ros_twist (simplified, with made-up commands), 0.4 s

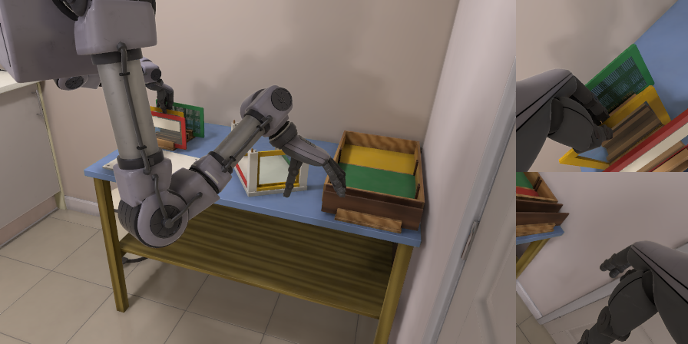R 420 -296 225, -2 -20 -98, 80 -59 11, 96, tips 15 -12 123, 26 105 124, 5 106 125, -16 106 122, -40 102 103. L 502 606 140, 0 1 -100, -92 -39 0, 0, tips 15 -40 124, 21 -54 125, 5 -53 125, -11 -52 122, -29 -50 109. Base. Camera -174 -818 673, 56 68 -46, 78 -62 4

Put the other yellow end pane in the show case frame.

right_twist: {linear: {x: 0.000, y: 0.000, z: 0.000}, angular: {x: 0.00, y: 0.00, z: 0.00}}
right_gripper: {position: 0.096}
right_thumb: {thumb_x: 0.000, thumb_y: 0.000, thumb_z: 0.000}
right_index: {index_x: 0.000, index_y: 0.000, index_z: 0.000}
right_middle: {middle_x: 0.000, middle_y: 0.000, middle_z: 0.000}
right_ring: {ring_x: 0.000, ring_y: 0.000, ring_z: 0.000}
right_little: {little_x: 0.000, little_y: 0.000, little_z: 0.000}
left_twist: {linear: {x: 0.000, y: -0.001, z: 0.045}, angular: {x: 0.00, y: 0.00, z: 0.00}}
left_gripper: {position: 0.000}
left_thumb: {thumb_x: 0.000, thumb_y: 0.000, thumb_z: 0.000}
left_index: {index_x: 0.000, index_y: 0.000, index_z: 0.000}
left_middle: {middle_x: 0.000, middle_y: 0.000, middle_z: 0.000}
left_ring: {ring_x: 0.000, ring_y: 0.000, ring_z: 0.000}
left_little: {little_x: 0.000, little_y: 0.000, little_z: 0.000}
cmd_vel: {linear: {x: 0.000, y: 0.000}, angular: {z: 0.000}}
